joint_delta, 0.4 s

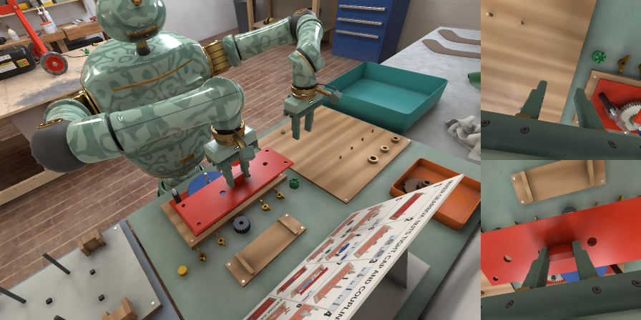R joints 118 12 -94 86 -112 110 38, 515 -13 156, 1 0 -100, -1 -100 0, 36. L joints 125 53 -106 110 -111 105 21, 488 257 132, 0 0 -100, 0 -100 0, 44. Torso joints 228. Base. Camera 878 -236 585, -63 41 -66, 63 76 -12

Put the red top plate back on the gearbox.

R476515562691478526670491 L499500500501499499501500 T501 B500500500
